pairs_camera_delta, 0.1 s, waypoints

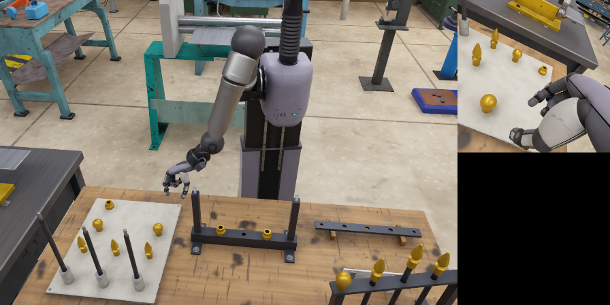R -163 126 1118, -11 96 25, -96 -17 24, 22, tips 12 15 104, 13 63 105, 5 37 62, -8 34 56. Base. Camera 906, 0 -79 -61

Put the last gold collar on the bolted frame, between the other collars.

position x=-97 y=-4 z=+22 rotation rx=-0.5 ry=-4.5 rz=-3.0 grip=+1 thumb thumb_x=+0 thumb_y=+0 thumb_z=+0 middle middle_x=+0 middle_y=+0 middle_z=+0 ring ring_x=+0 ring_y=+0 ring_z=+0 | base forward=+0 left=+0 turn_left=+0.0
